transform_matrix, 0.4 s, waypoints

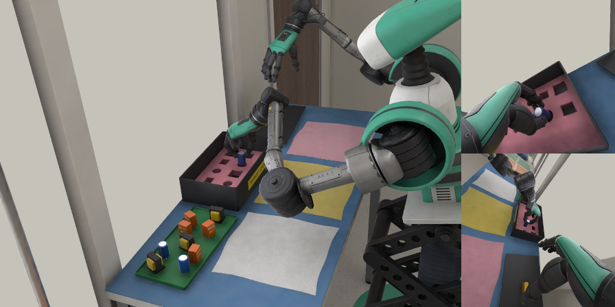R 517 -296 222, 0 0 -100, 41 91 0, 96, tips 15 -12 123, 21 106 124, 4 106 125, -13 107 122, -28 104 102. L 570 -16 66, 5 0 -100, -98 -17 -5, 17, tips 15 -29 124, 24 -60 126, 6 -63 125, -10 -42 56, -22 -41 51. Base. Camera -8 1250 849, 38 -78 -49, -92 -39 -8
right matrix: -0.912 0.410 0.002 0.517 0.410 0.912 0.000 -0.296 -0.001 0.001 -1.000 0.222; gripper: 0.096; thumb: 0.015 -0.012 0.123; index: 0.021 0.106 0.124; middle: 0.004 0.106 0.125; ring: -0.013 0.107 0.122; little: -0.028 0.104 0.102
left matrix: 0.171 -0.984 0.052 0.570 -0.985 -0.171 -0.004 -0.016 0.013 -0.051 -0.999 0.066; gripper: 0.017; thumb: 0.015 -0.029 0.124; index: 0.024 -0.060 0.126; middle: 0.006 -0.063 0.125; ring: -0.010 -0.042 0.056; little: -0.022 -0.041 0.051
base: 0.000 0.000 0.000

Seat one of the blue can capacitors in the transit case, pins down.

left matrix: 0.171 -0.984 0.059 0.570 -0.985 -0.171 -0.005 -0.018 0.015 -0.057 -0.998 0.056; gripper: 0.002; thumb: 0.016 -0.044 0.119; index: 0.023 -0.053 0.124; middle: 0.006 -0.055 0.123; little: -0.021 -0.041 0.051
